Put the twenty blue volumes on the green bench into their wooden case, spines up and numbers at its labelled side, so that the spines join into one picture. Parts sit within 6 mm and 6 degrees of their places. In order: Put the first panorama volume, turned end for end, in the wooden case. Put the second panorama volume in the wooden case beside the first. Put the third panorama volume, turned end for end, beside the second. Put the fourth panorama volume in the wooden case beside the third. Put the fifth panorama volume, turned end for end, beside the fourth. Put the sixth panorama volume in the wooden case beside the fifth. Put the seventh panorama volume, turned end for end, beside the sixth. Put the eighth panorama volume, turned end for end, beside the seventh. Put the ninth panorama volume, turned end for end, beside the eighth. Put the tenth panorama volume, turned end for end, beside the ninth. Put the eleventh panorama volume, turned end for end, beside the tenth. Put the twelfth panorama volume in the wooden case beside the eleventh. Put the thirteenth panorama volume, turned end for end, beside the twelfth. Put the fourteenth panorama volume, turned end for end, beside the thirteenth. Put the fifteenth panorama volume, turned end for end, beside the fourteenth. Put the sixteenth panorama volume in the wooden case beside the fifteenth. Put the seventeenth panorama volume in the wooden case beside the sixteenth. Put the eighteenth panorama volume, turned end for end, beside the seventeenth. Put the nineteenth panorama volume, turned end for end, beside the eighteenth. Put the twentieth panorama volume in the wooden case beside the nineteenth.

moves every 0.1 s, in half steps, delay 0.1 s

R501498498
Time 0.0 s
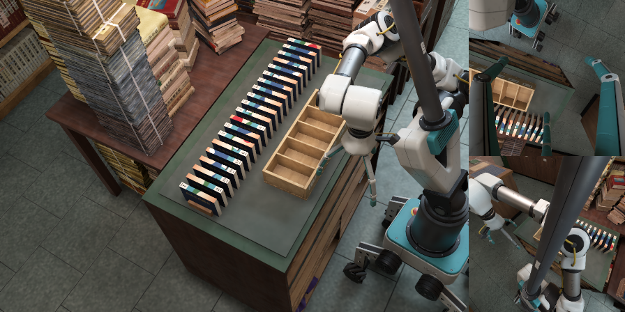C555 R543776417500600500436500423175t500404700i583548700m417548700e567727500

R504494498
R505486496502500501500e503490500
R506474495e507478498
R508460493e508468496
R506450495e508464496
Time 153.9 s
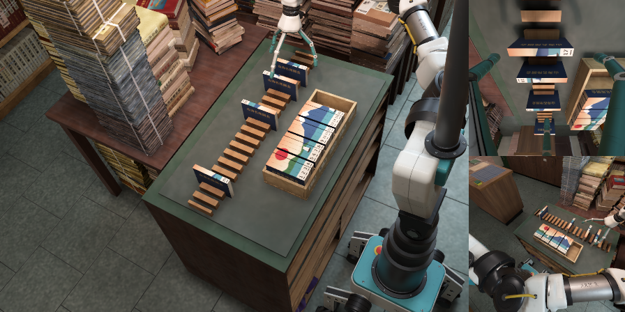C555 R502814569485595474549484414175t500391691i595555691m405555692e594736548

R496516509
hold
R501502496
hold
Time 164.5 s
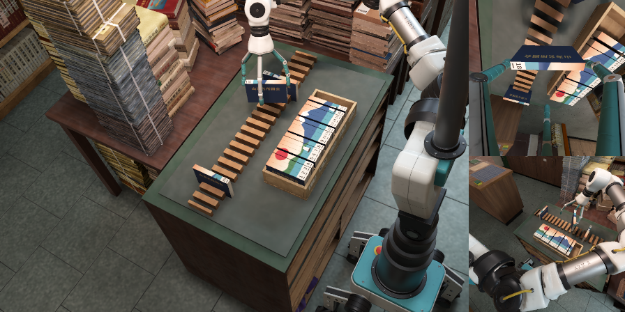C555 R487790517501596471589486456152t500413699i575546700m437537703e577721542

R611496509500384497500
R610496513501384498500
R607496518501384498500
R604496521501386498500e544502511
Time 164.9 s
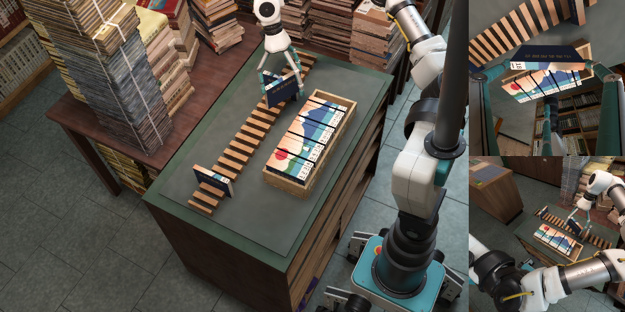C555 R509789520520596479596486525152t500413699i575546700m437537703e584722544

R597496524500386497500e550498510
R591496526500386497500e557498511
R585496527500384497500e563498510
R581496529501384498500
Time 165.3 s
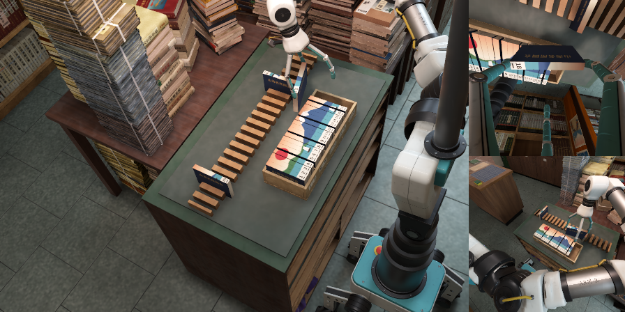C555 R527790526530595497557485581152t500413699i575546700m437537703e594721546

R575496527501384498500
R570496523501388498500
R560496520501396498500
R551498516501410498500e583518503
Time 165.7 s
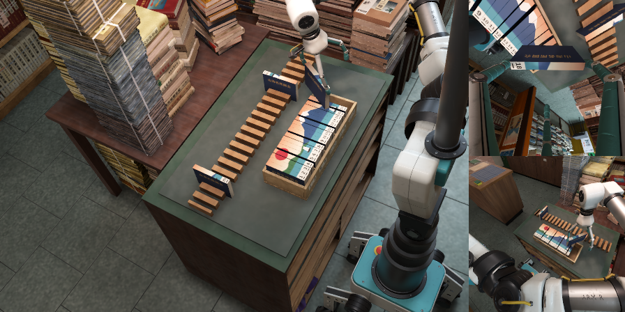C555 R540789532525595518490484598152t500413699i575546700m437537703e608724547

R536504509500432497500t499509502i492487503e564516501
R522510504498456499500e546514499
R510512500498478499500
R504510498
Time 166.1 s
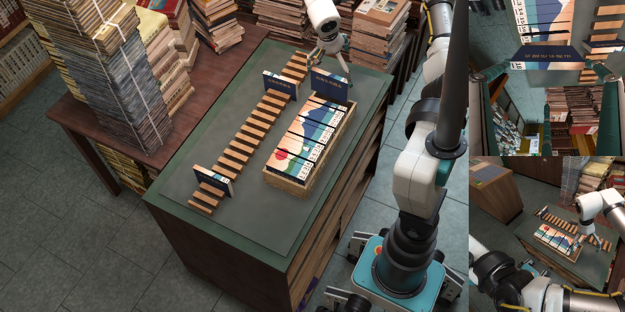C555 R545791535517595526453485587153t500413699i577545699m437537703e616726547

R501504496500498500500
hold
hold
R500504497
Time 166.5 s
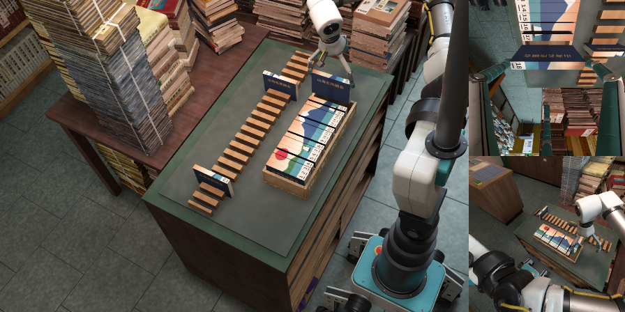C555 R545792535516595526451485586153t500413699i577545699m437537703e616726547

R500512497
R500524497502498501500
R501534496
R499542494
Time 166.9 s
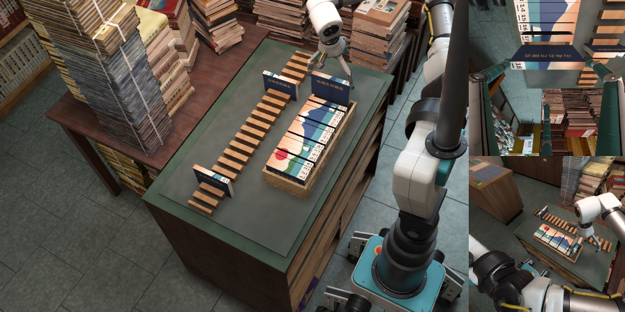C555 R545795535516595527451484586153t500413699i577545699m437537703e616727547

R499548494
R499552494
R500556493497500500500
R500560493496500502500
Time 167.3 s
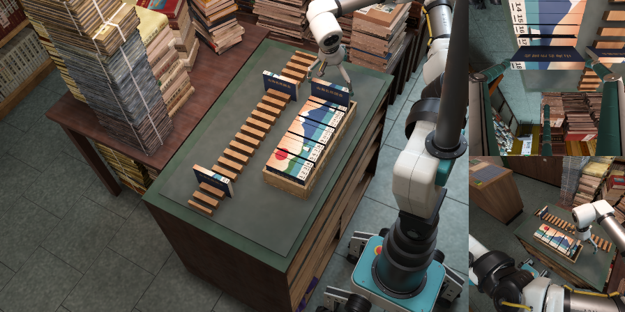C555 R545805535516595527450484585153t500413699i577545699m437537703e615730548

R498562493495500504500
R498558496495500504500e509520502
R499550494e504514501
R500536497i489489503e504510501
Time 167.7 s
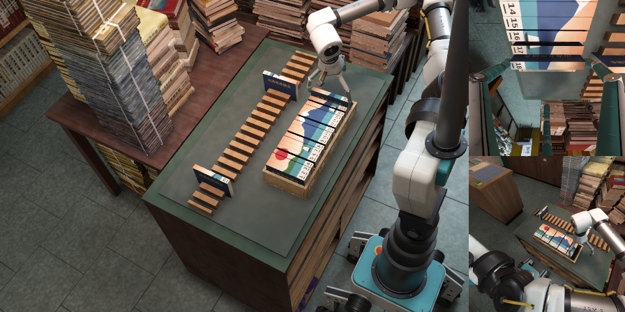C555 R544816534515596524451486586153t500413699i577545699m437537703e615734549

R501522496e504508501
R500508497
hold
R500500497
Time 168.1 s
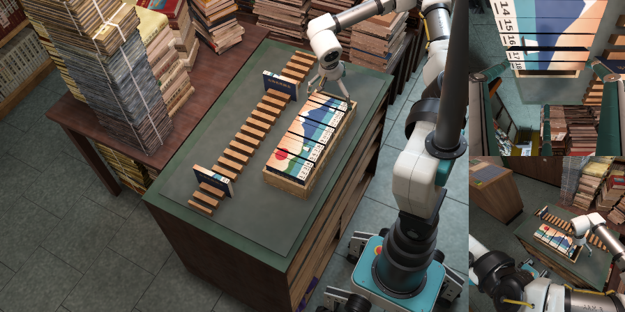C555 R544820534514596524451486586153t500413699i576545700m437537703e615734549

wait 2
Rt500507502i493491502
R501502498t500502501i498497501
Rt500499500i501500500
R502500497t500499500i501501500m499501500
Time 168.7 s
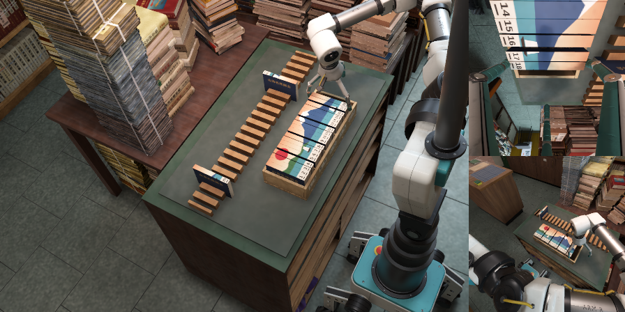C555 R544821534514596524451486586154t500412699i577546699m437537703e615735549

R502494497t500498500i501501500m498501500
R500486497t500498500i502501500m497502500
R498468499t500495500i505502500m492505500
R493454502t500491499i509504498m483509498
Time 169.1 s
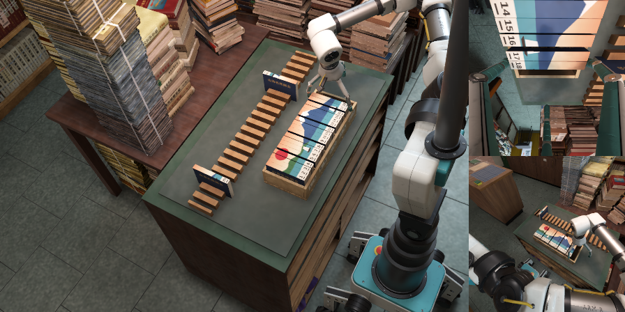C555 R544820534514596524451486586160t500409699i579548699m434538703e615734549

R479450514t500487495i512506494m479512493
R460460530t500485492i513507491m480511489
R434476550501500498500i509504494m487508491
R412488569t500495497i504501498m492504495e433484499
